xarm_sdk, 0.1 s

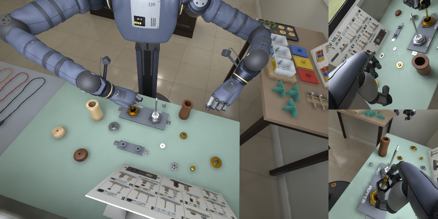R 403 -51 122, -40 10 -91, 26 97 -1, 17, tips 16 25 107, 17 67 108, 6 45 63, -10 43 56, -22 42 51. L 472 298 193, -1 0 -100, -64 77 0, 30, tips 15 -16 107, 16 -77 108, 6 -44 74, -10 -40 66, -21 -39 59. Base. Camera 847 41 711, -55 8 -83, 1 100 9
right.set_servo_cartesian([403.3, -51.3, 122.1, -179.4, -24.5, 164.9])
right.set_gripper_position(147)
right.move_thumb(16.0, 24.6, 107.0)
right.move_index(17.2, 67.1, 107.9)
right.move_middle(6.3, 45.3, 62.7)
right.move_ring(-10.3, 42.8, 56.1)
right.move_little(-22.0, 41.8, 51.2)
left.set_servo_cartesian([471.8, 297.9, 192.5, 179.8, -0.2, -140.0])
left.set_gripper_position(262)
left.move_thumb(15.5, -16.0, 106.8)
left.move_index(15.9, -77.4, 107.8)
left.move_middle(6.1, -43.8, 74.0)
left.move_ring(-9.8, -40.1, 65.8)
left.move_little(-21.2, -39.1, 59.4)
base.move(0.0, 0.0, 0.0)

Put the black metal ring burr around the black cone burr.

right.set_servo_cartesian([403.2, -51.9, 85.8, -179.5, -24.4, 164.9])
right.set_gripper_position(11)
right.move_thumb(15.9, 31.4, 104.0)
right.move_index(18.6, 58.4, 104.2)
right.move_middle(6.3, 44.5, 63.2)
right.move_ring(-10.4, 43.0, 56.0)
right.move_little(-21.4, 41.4, 52.0)
left.set_servo_cartesian([471.7, 297.7, 192.7, 179.7, -0.2, -140.0])
left.set_gripper_position(265)
left.move_thumb(15.7, -15.7, 106.7)
left.move_index(15.9, -77.4, 107.7)
left.move_middle(6.1, -43.8, 74.1)
left.move_ring(-9.8, -40.0, 65.8)
left.move_little(-20.9, -39.0, 59.3)
base.move(0.1, 0.0, 0.0)
